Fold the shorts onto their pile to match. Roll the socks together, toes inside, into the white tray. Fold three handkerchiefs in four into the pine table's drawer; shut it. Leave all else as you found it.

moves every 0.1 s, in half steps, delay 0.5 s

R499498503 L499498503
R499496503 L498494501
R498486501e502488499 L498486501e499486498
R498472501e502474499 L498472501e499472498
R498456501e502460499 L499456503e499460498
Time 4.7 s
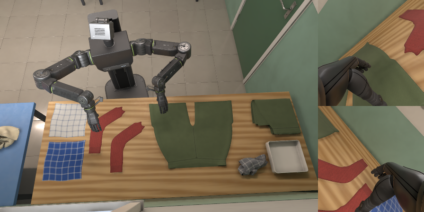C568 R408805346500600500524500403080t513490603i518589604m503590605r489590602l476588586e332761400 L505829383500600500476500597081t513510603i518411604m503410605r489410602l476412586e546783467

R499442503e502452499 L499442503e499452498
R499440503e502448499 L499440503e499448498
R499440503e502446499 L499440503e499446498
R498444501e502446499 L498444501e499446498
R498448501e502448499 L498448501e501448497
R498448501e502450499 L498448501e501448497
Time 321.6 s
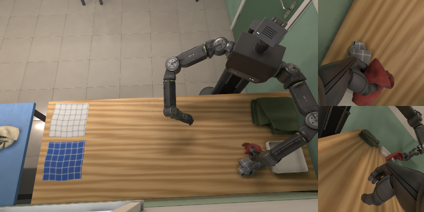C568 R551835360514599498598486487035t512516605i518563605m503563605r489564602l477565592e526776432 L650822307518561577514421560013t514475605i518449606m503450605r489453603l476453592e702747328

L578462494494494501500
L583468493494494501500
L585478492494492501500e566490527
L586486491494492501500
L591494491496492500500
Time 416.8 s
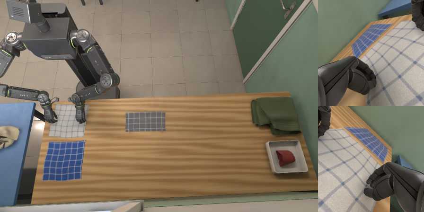C568 R313856370504600496507496400010t513530604i517552605m504552605r489552602l477554592e245772399 L359856370496600496507505600000t514464601i518454603m504447603r490451602l477449592e427775406

Rt499491504i500502502m500501502r500503500l500503500 Lt501491497i500507498m500501499r500504500
Rt499495502i500502501m500502501r500499500l500499500 Lt501489496i500508497
Rt499495502m500501501r500501500l501500500 Lm500502500
Rt500501500i500500499m500500501r500496500l500495500 Lt501494498
Rt500506498i500497499m500499500r500496500
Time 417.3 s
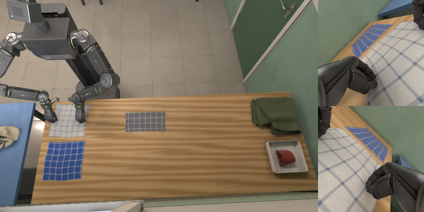C568 R312856370504600496507496400000t514539601i518547604m504548603r490546602l477548592e245773399 L359856370496600496507505600006t513467603i517450605m504448605r490450602l477448592e427774406

Rt501510496i500494498m500497499 Lt500507503i500499502m500501502r500499500l500499500
Lm500502502
Rm500499500
Lt500499500i500500499m500499500r500503500l500503500
Rt500495503i500499501m500499502r500501500l500501500 Lt501493498i500503499m500500499r500504500l500504500
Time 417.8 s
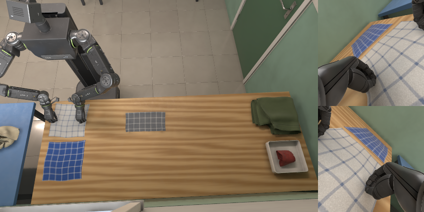C568 R312856370504600496507496400001t513535603i517548604m504548604r489547602l477548592e245773399 L359856370496600496507505600000t513461601i518454604m504450604r490454602l477452592e427775406

Rt500496503m500498502r500496500l500495500 Lt501487495i499506497m500502499
Rt500498503i500498501r500495500
Rt500501502i500496501m500497501r500494500l501494500
Rt500502501i500495500m500496501 Li500506498
Rt500504500i500494499m500495500 Lt501502503i501502501m500502501r500505500l500505500
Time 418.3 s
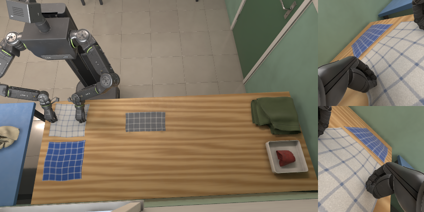C568 R312856370504600496507495400000t513539601i518546604m504546604r489544602l476546592e245773399 L359856370496600496507505600000t513465603i518455605m504452604r489454603l476452592e427774406

Ri499494498
Rt501509497i499492497m500497499 Lt501501502i500504500m500503501
Rt502515495i498490496m500496498 Lt501498500i500506499m500504500
Rt502519493i498488496m500495498 Lm500505500
Li499507498m500505500
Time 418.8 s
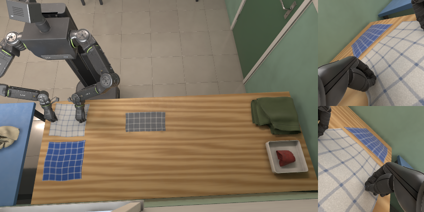C568 R313855370504600496507495400000t512537605i518545606m504541606r489538602l477540592e245772399 L359856370496600496507505600000t511461603i518455605m504453604r489457603l476456592e427774406

Lm500505500
Lm500505499
Lt502496498m500501499
Lt502489496i499507497m500502498
Lt503484494i499510496m500504498
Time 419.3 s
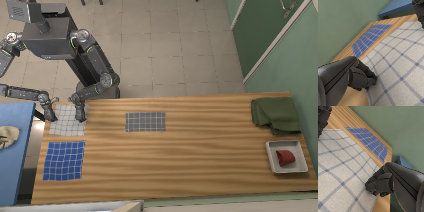C568 R313856370504600496507495400000t511539605i516544606m503539605r489538602l477540592e245773399 L359856370496600496507505600000t511463605i519457606m504456605r490461602l476460592e427774406

Lt503483494i499511496
hold
Li497510496
hold
hold
hold
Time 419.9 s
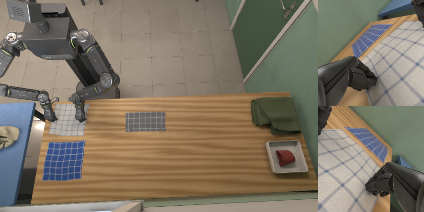C568 R313856370504600496507495400000t511538605i516544606m503539605r489538602l477540592e245773399 L359856370496600496507505600000t511462604i518458605m503457605r490461602l476460592e427774406

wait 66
R497500502 L504500502
R495496503t503515495i501489496m501498499r500501500l500501500 L505496504t504489496i500506498m501504499r500499500l500499500
R494492501t502504498i501496498m500503500r500506500l500503500 L508492505502500499500t503500499i501496501m501498499r500494500l500495500
R494488501503502501500t501500499i500498499m500502500r500504500 L509488504t503503500m500500499r500495500l500496500
R496488500t500491500i500504499m500508500r500506499l499508500 L508488502t503510500i500490501m500494499r500491500l500491500
